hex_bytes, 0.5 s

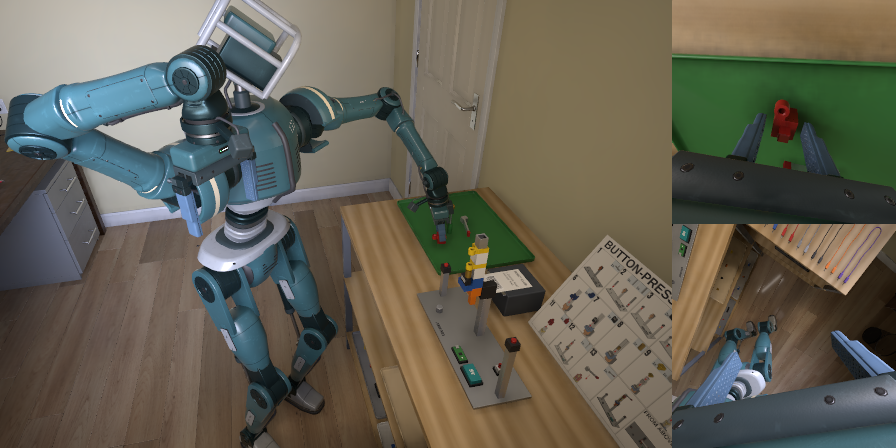R -188 369 602, 0 100 0, -57 0 -82, 110. L 315 878 1236, 17 99 0, 1 0 100, 44. Base. Camera 916, -2 56 83, 100 4 0

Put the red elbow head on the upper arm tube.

8008008008008008000007FE7FD867800800800F7B800800800
